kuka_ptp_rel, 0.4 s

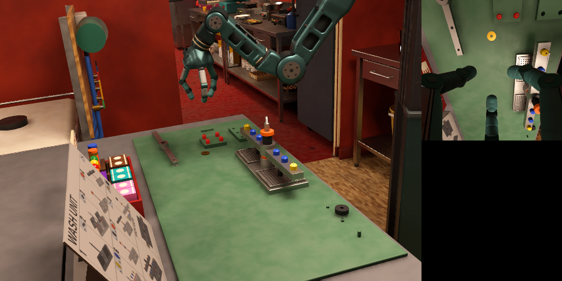R joints -13 29 106 -11 -96 -167, 544 83 1110, -1 0 -100, -100 9 1, 53, tips 0 -34 153, 30 17 153, -30 17 152. Torso joints 829. Base. Camera 184 1394 1487, 24 -90 -37, -97 -22 -9

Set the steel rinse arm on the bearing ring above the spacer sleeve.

PTP_REL {A1 5.60, A2 13.42, A3 -24.78, A4 -0.42, A5 10.82, A6 2.73}
GRIP(52.5)
